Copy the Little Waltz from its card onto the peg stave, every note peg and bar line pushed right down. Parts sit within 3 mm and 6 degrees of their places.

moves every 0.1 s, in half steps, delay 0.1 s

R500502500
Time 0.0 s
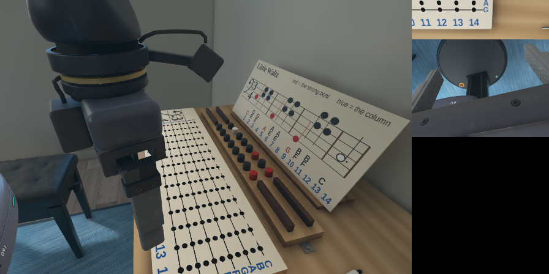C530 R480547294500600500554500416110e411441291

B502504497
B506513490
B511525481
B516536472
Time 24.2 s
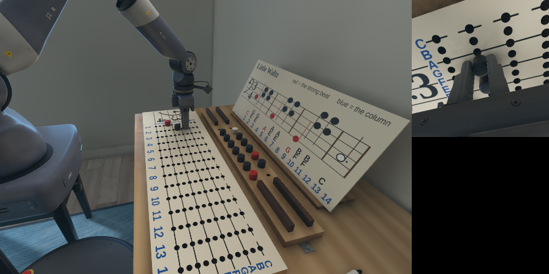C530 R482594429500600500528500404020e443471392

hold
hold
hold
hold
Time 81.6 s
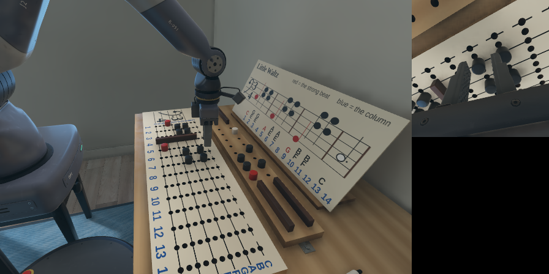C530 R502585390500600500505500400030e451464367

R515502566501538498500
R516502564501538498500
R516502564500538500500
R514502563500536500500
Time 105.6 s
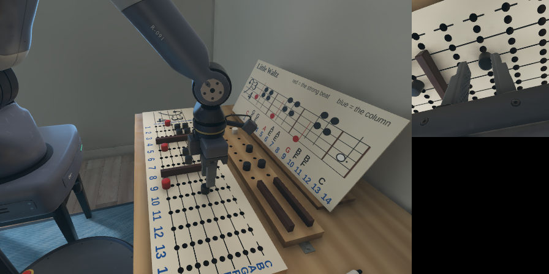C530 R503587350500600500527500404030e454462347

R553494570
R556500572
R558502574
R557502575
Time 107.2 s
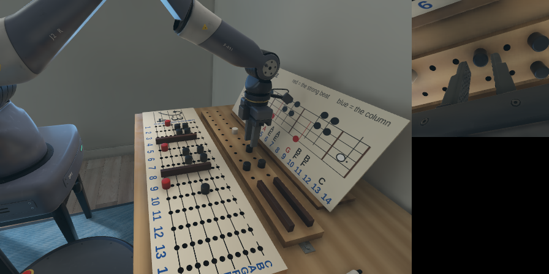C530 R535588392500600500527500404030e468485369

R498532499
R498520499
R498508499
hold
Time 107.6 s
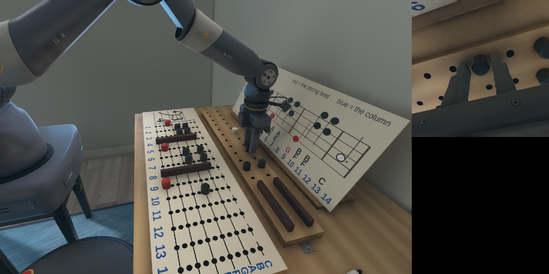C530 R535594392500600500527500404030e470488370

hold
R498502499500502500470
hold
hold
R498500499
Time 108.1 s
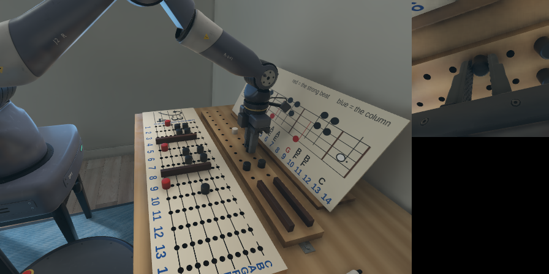C530 R535594392500600500526500404021e470488370

hold
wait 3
R498484499
R498466499
R495454493
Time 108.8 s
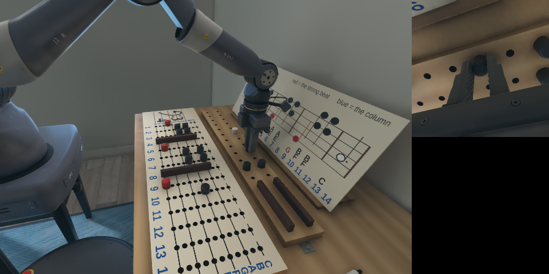C530 R535593392500600500526500404020e470487370

R492454485
R482464469
R469478450
R460490433
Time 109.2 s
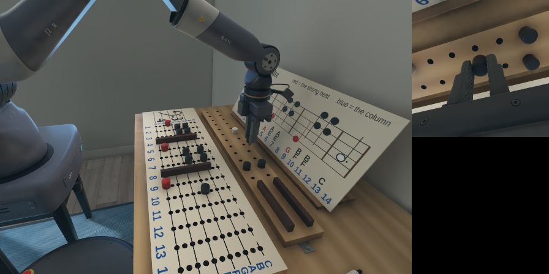C530 R534583389500600500526500404020e466480367

R455498421
R452500418
R452500418
R453500420
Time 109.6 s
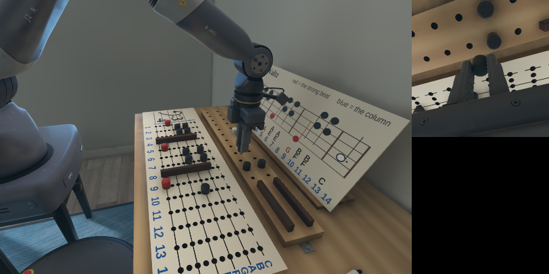C530 R524582373500600500526500404020e461471359

R453502423
R458508429
R464516440
R476528461
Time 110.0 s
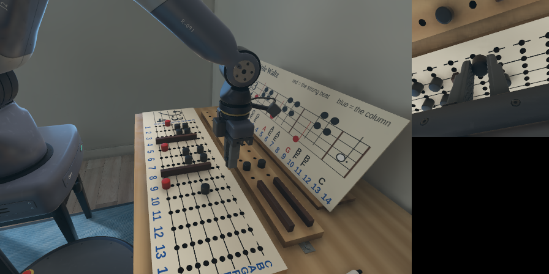C530 R515582356500600500526500404020e457465350

R487538478
R494530489
hold
hold
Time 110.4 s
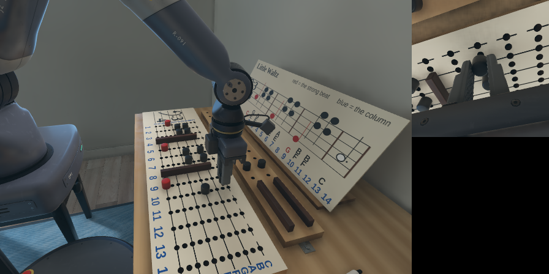C530 R512589350500600500526500404020e458466347

hold
R499510502
R500520500
R500524500
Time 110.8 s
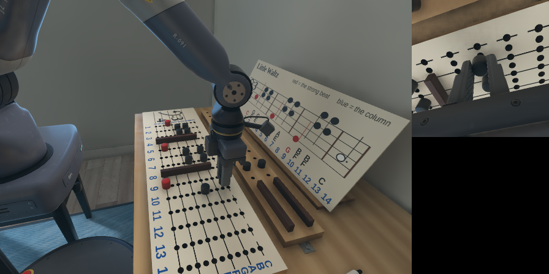C530 R512590350500600500526500404020e459466347

R498520499
R498518499
R498514499
hold
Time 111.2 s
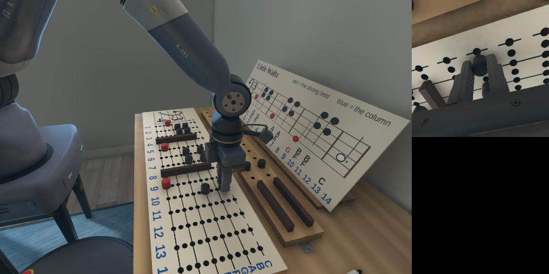C530 R512594350500600500526500404020e461469348

hold
R500504500501498498510
hold
hold
R497502500
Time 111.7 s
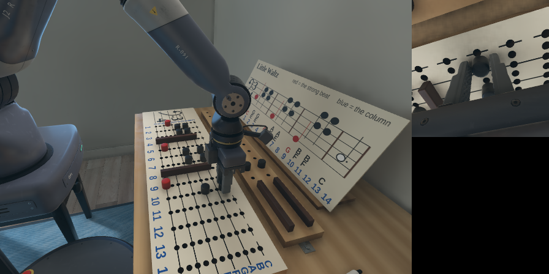C530 R512594350500600500527500404030e462469347

hold
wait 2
R498484499
R500466500
R511462512
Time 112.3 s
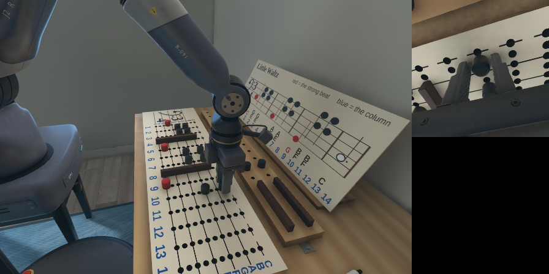C530 R512593350500600500527500404030e461469347

R523470525
R541476544
R554486560
R557498563
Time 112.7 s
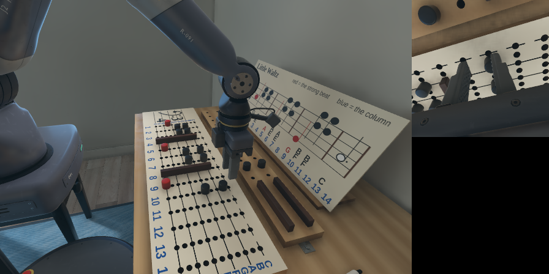C530 R517586356500600500527500404030e459467350

R552506556
R540512542
R522516527
R509512511
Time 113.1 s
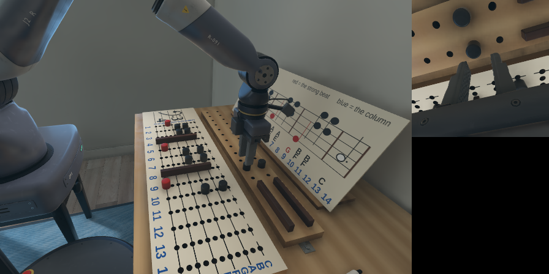C530 R528586368500600500527500404030e465474357

R503504503
hold
hold
R498518499
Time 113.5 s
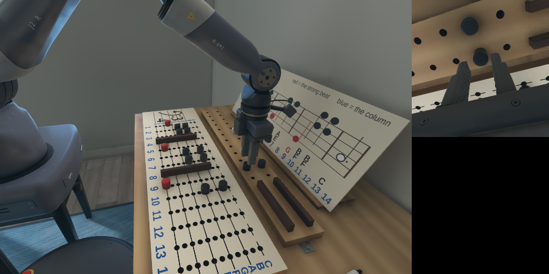C530 R530588370500600501527500404030e466476358

R498534499
R498532499
R498520499498500499500
hold
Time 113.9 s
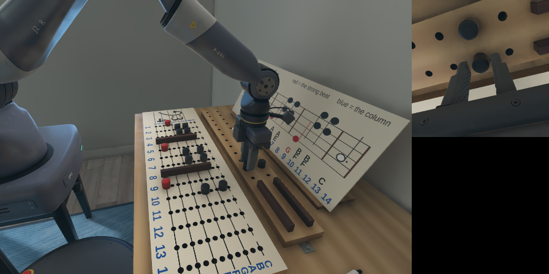C530 R530593370500600501527501404030e468479358

R497504500
hold
R498500499500500500470
R498500499
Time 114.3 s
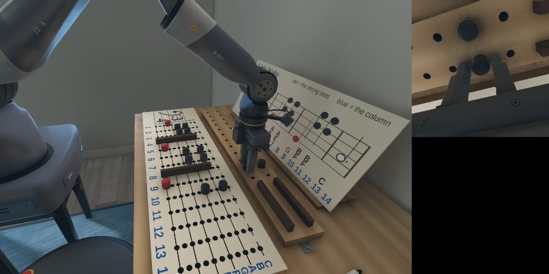C530 R530594370500600500527500404030e468479358

hold
hold
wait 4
R498484499
R498466499
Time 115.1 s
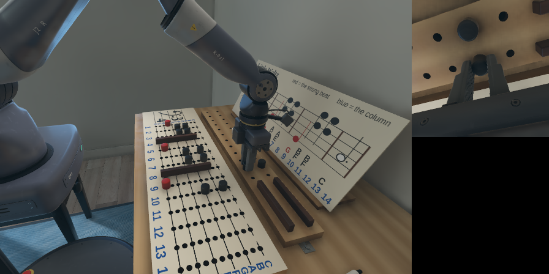C530 R530594370500600500527500404020e468479358

R495454493
R488454487
R474464469
R459478449
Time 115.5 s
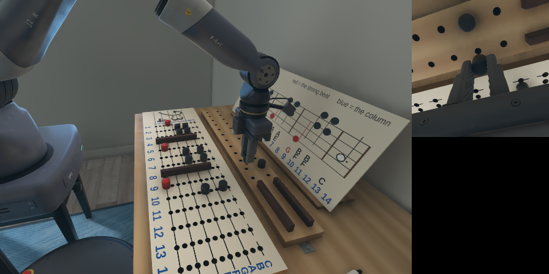C530 R529585369501600500527500404020e464474357

R447490433
R438498425
R435502422
R435502422
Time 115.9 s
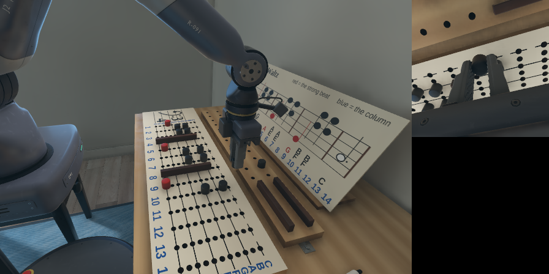C530 R518582355501600500527500404020e457465350

R444506433
R455514445
R469530463
R480540477
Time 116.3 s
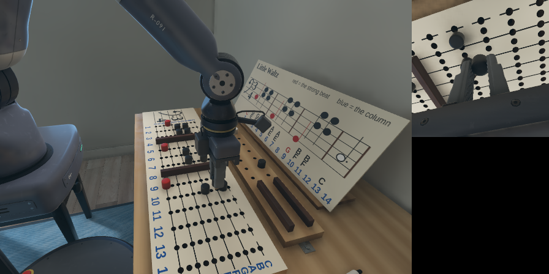C530 R506583340501600500527500404020e452460342

R491530489
hold
hold
hold
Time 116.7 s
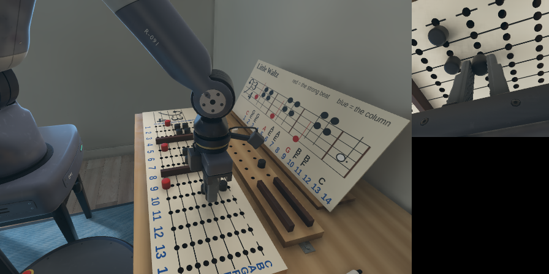C530 R504589337500600500527500404020e455463340

hold
R500510500
R500520500502500501500
R500524500
R498522499
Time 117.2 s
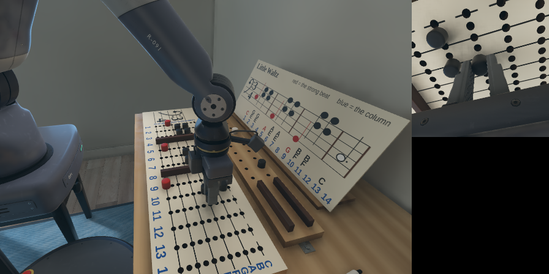C530 R504591337500600500527500404020e456464340

R498518499
R498514499
hold
hold
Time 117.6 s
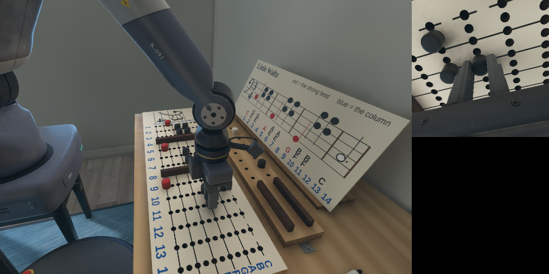C530 R504594337500600500527500404020e458466340

R499506502500500500510
hold
hold
R498502499
hold
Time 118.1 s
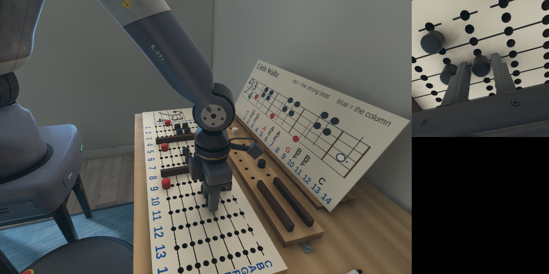C530 R504595337500600500527500404030e458466340

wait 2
R500484500
R502466501
R511462512
R526470525
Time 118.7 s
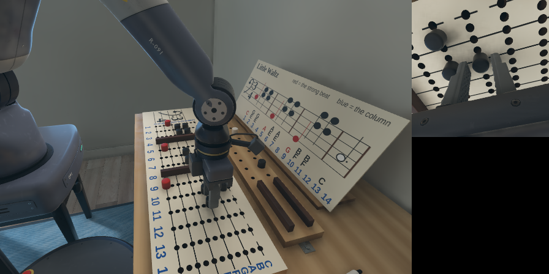C530 R504591337500600500527500404030e456464340

R546478545
R562486559
R573494568
R575500570
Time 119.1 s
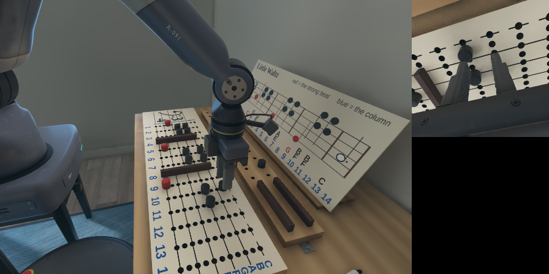C530 R513585347500600500527500404030e457465345

R575502573
R573502571
R568504565
R561508558
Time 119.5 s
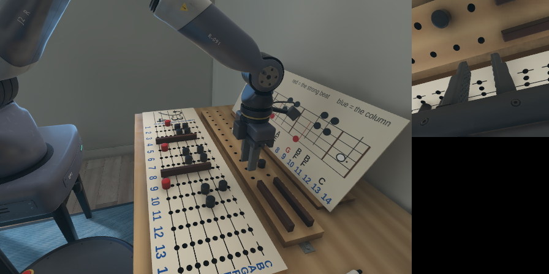C530 R530585363500600500527500404030e465474354

R544512544
R527516526
R512512510
hold
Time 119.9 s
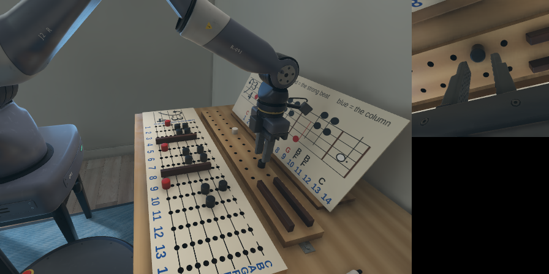C530 R540587373500600500527500404030e471484359

hold
R500518500
R500534500
R498532499
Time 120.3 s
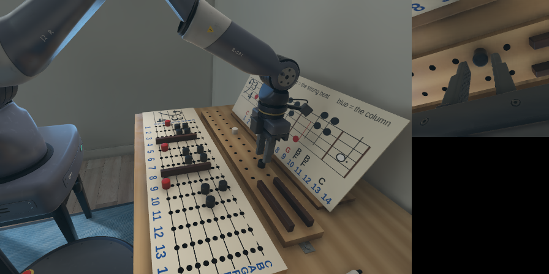C530 R541589373500600500527500404030e472485359

R497518500
R498508499
R498504499
hold
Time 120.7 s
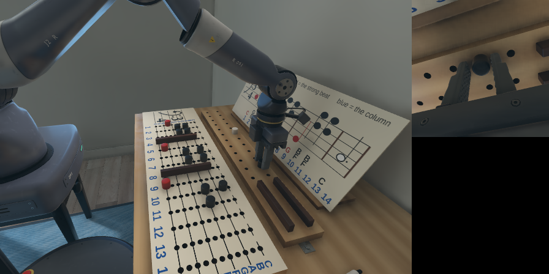C530 R541594373500600500527500404030e473488360

R498500499500500500470
hold
hold
hold
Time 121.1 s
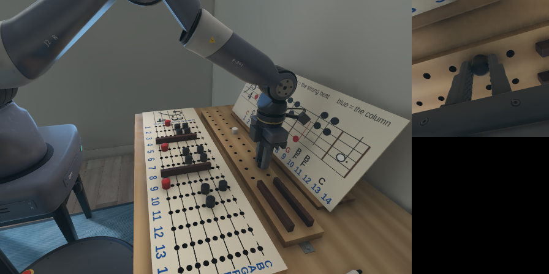C530 R541594373500600500527500404021e473488360

hold
hold
R498484499
R498466499
R494454495
